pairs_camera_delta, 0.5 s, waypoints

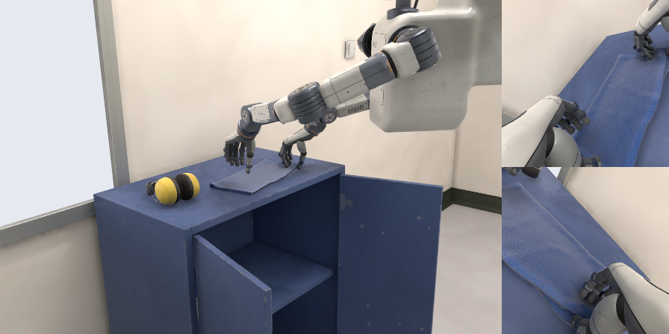R 146 -8 1833, -3 96 29, -92 -14 36, 27, tips 15 25 124, 21 67 125, 4 68 125, -13 66 121, -27 68 109. L -21 -6 1619, -2 93 38, 38 35 -85, 48, tips 14 -15 124, 21 -79 125, 4 -78 125, -13 -79 122, -27 -81 110. Camera 1435, -3 -96 -28

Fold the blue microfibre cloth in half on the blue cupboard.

R: position x=-8 y=-1 z=+4 rotation rx=+0.0 ry=+0.1 rz=-0.1 grip=-12 thumb thumb_x=-1 thumb_y=+6 thumb_z=+0 index index_x=+0 index_y=-7 index_z=+0 middle middle_x=+0 middle_y=-7 middle_z=+1 ring ring_x=+0 ring_y=-10 ring_z=+0 little little_x=+0 little_y=-10 little_z=+0 | L: position x=+0 y=+0 z=+0 grip=+1 thumb thumb_x=+0 thumb_y=+0 thumb_z=+0 index index_x=+0 index_y=+0 index_z=+0 middle middle_x=+0 middle_y=-1 middle_z=+0 ring ring_x=+0 ring_y=+0 ring_z=+0 little little_x=+0 little_y=+0 little_z=+0
